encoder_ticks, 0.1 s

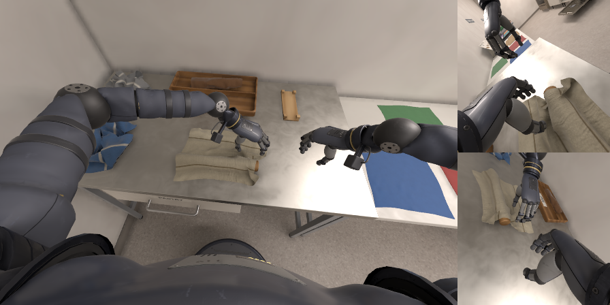R joints 106 71 -127 125 72 -33 15, 443 -229 983, 0 0 -100, 71 70 0, 44, tips 15 17 124, 21 76 126, 4 76 125, -12 77 121, -27 79 109. L joints 78 24 -102 87 111 -39 -48, 487 -38 919, -1 -8 -100, 9 99 -8, 68, tips 15 -6 124, 21 -89 126, 4 -89 125, -12 -88 121, -28 -94 107. Torso joints 768. Base. Head 6 57. Camera 120 6 1466, 54 5 -84, 10 -100 0
3258,2859,599,3467,2867,1676,2217,44,15,17,124,21,76,126,4,76,125,-12,77,121,-27,79,109,2936,2320,887,3033,3310,1601,1499,68,15,-6,124,21,-89,126,4,-89,125,-12,-88,121,-28,-94,107,768,0,0,2048,2112,2700

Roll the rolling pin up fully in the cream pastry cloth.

3258,2859,599,3466,2868,1677,2217,44,15,17,124,21,76,126,4,76,125,-12,77,121,-27,79,109,2954,2345,874,3074,3289,1620,1548,48,15,-18,124,21,-78,126,4,-77,125,-12,-77,121,-28,-85,109,768,0,0,2048,2112,2699
